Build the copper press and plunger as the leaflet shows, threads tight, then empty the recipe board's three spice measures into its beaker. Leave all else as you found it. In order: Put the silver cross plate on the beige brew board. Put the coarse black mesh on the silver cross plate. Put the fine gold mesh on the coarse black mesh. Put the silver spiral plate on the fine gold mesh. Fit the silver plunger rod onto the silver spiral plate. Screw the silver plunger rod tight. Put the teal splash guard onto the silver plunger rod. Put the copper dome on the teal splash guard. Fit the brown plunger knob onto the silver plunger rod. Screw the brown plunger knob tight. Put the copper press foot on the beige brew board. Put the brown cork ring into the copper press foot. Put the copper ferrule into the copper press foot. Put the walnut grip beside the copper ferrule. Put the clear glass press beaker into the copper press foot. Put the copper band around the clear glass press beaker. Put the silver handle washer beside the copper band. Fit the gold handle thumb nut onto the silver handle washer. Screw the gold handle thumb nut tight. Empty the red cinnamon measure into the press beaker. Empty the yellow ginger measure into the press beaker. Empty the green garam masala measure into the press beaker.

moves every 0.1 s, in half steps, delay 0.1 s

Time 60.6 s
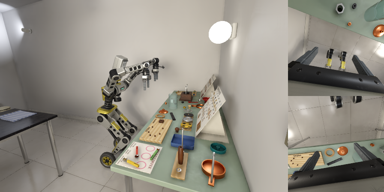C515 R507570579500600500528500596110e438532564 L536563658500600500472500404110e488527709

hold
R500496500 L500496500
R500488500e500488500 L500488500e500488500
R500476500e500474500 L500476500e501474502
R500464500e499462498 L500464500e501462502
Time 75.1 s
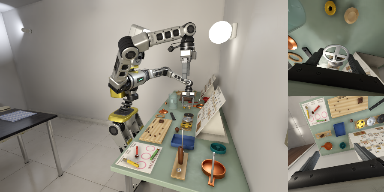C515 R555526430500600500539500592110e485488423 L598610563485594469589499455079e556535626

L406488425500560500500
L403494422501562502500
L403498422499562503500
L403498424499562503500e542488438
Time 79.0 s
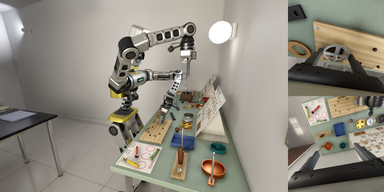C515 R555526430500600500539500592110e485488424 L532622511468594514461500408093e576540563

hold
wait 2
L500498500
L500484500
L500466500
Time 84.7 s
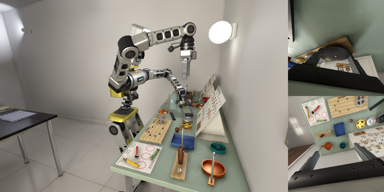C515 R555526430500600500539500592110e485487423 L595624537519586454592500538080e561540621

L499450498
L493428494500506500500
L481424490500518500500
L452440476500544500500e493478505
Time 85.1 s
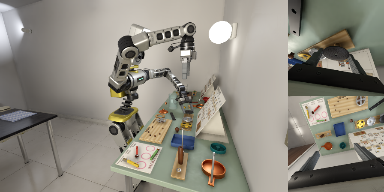C515 R555526430500600500539500592110e485487423 L594612536518586453594499535080e558536624

L421466464501568502500e507484491
L408484457501580502500e519494477
L405492456500584500500e527500466
L404498458500584500500e535500452
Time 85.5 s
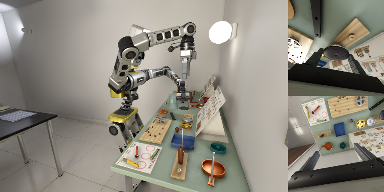C515 R555525430500600500539500592110e485488423 L578605529493587451599500487080e561534620

L405498462498584501500e536502445
L408496463498584501500
L409498465500584500500
L416506467500578500500
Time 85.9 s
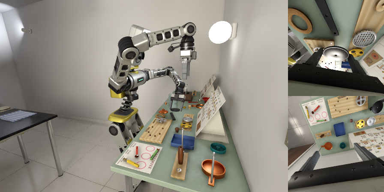C515 R555526430500600500539500592110e485488424 L558605521466586463573499431080e570534606

L427516473501568502500
L455524483501542502500
L483530494498516501500
L498526501e502508493
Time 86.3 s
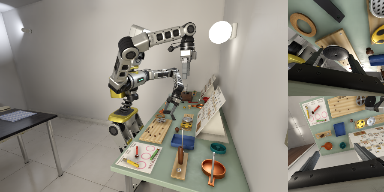C515 R555526430500600500539500592110e485488424 L545608516453586481539500408080e574538594

L500516500500500500500
L502508499
hold
hold
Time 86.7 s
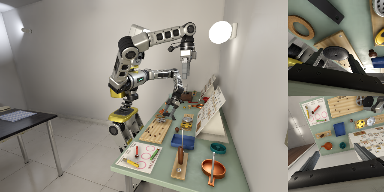C515 R555526430500600500539500592110e485488423 L545612516453586481538500408080e575538594

L500498500
hold
hold
hold
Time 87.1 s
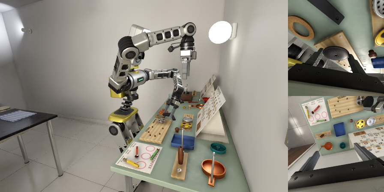C515 R555526430500600500539500592110e485488423 L545612516453586481539500408080e575538594

L482502492
L462504485
L451506480
L454506482499500498500
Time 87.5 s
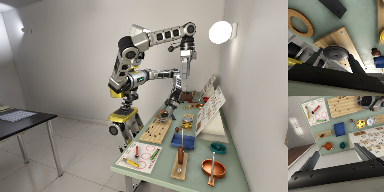C515 R555526430500600500539500592110e485488423 L538612513453586481539500408080e575539590

L459508484
L469510486
L483508494
L495504498
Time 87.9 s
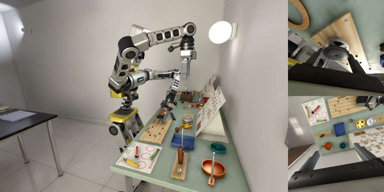C515 R555526430500600500539500592110e485488423 L532614510454587480539500408080e576539585

hold
hold
L502502499500502500500
L502506499
L500510500
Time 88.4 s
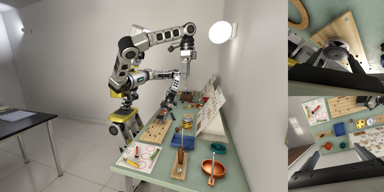C515 R555526430500600500539500592110e485488423 L532615510454587481538499407080e576540585

L500516500
L500522500
L501530502
L500522500
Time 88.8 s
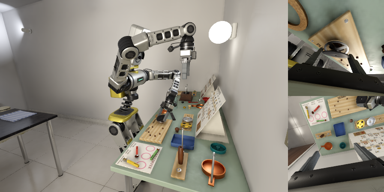C515 R555526430500600500539500592110e485488423 L532618510454587481538500407080e576543584

hold
L500500500
hold
L500498500
